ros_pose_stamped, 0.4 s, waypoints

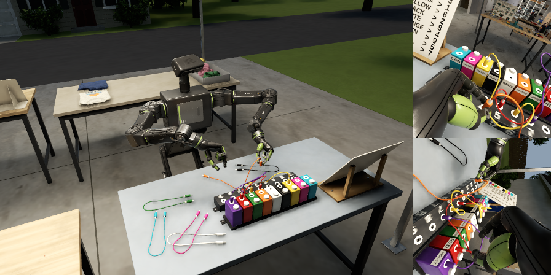R 647 -52 215, 68 14 -72, -20 98 1, 13, tips 15 27 124, 15 67 125, 6 43 74, -10 40 66, -22 39 59. L 592 199 130, 50 -64 -59, -79 -62 0, 0, tips 15 -36 124, 16 -58 126, 6 -45 63, -10 -43 56, -22 -42 51. Base. Camera 1576 -479 935, -81 32 -49, 39 92 -4
right_pose: {position: {x: 0.6470, y: -0.0520, z: 0.2153}, orientation: {x: -0.092, y: 0.923, z: 0.040, w: 0.372}}
right_gripper: {position: 0.0126}
right_thumb: {thumb_x: 0.0147, thumb_y: 0.0274, thumb_z: 0.1240}
right_index: {index_x: 0.0150, index_y: 0.0667, index_z: 0.1253}
right_middle: {middle_x: 0.0063, middle_y: 0.0433, middle_z: 0.0738}
right_ring: {ring_x: -0.0100, ring_y: 0.0401, ring_z: 0.0661}
right_little: {little_x: -0.0217, little_y: 0.0394, little_z: 0.0592}
left_pose: {position: {x: 0.5922, y: 0.1987, z: 0.1300}, orientation: {x: 0.800, y: -0.391, z: 0.409, w: 0.197}}
left_gripper: {position: 0.0005}
left_thumb: {thumb_x: 0.0151, thumb_y: -0.0361, thumb_z: 0.1241}
left_index: {index_x: 0.0161, index_y: -0.0583, index_z: 0.1261}
left_middle: {middle_x: 0.0061, middle_y: -0.0448, middle_z: 0.0630}
left_ring: {ring_x: -0.0104, ring_y: -0.0429, ring_z: 0.0564}
left_little: {little_x: -0.0219, little_y: -0.0415, little_z: 0.0512}
base: {forward: 0.0000, left: 0.0000, turn_left: 0.000}

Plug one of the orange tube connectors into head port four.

right_pose: {position: {x: 0.6473, y: -0.0510, z: 0.2160}, orientation: {x: -0.094, y: 0.922, z: 0.041, w: 0.374}}
right_thumb: {thumb_x: 0.0148, thumb_y: 0.0270, thumb_z: 0.1241}
right_index: {index_x: 0.0148, index_y: 0.0664, index_z: 0.1252}
right_middle: {middle_x: 0.0062, middle_y: 0.0435, middle_z: 0.0732}
right_ring: {ring_x: -0.0100, ring_y: 0.0400, ring_z: 0.0660}
right_little: {little_x: -0.0212, little_y: 0.0394, little_z: 0.0585}
left_pose: {position: {x: 0.5925, y: 0.1989, z: 0.1304}, orientation: {x: 0.799, y: -0.388, z: 0.415, w: 0.196}}
left_gripper: {position: 0.0006}
left_thumb: {thumb_x: 0.0161, thumb_y: -0.0431, thumb_z: 0.1221}
left_index: {index_x: 0.0172, index_y: -0.0503, index_z: 0.1242}
left_middle: {middle_x: 0.0061, middle_y: -0.0448, middle_z: 0.0640}
left_ring: {ring_x: -0.0105, ring_y: -0.0430, ring_z: 0.0559}
left_little: {little_x: -0.0215, little_y: -0.0415, little_z: 0.0509}
